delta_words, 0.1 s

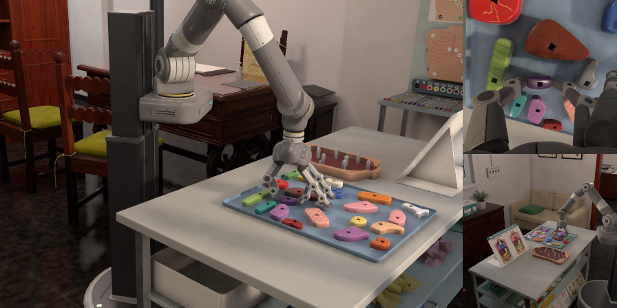R 193 601 1449, 0 100 -1, 95 0 -33, 49, tips 0 -38 176, 30 123 159, 0 34 178, -30 120 161. Base. Camera 1450, 1 31 95, 100 -4 0

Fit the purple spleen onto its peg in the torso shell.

R up 8 close 16t500515496i500492506m500480493r500492506 B500500500
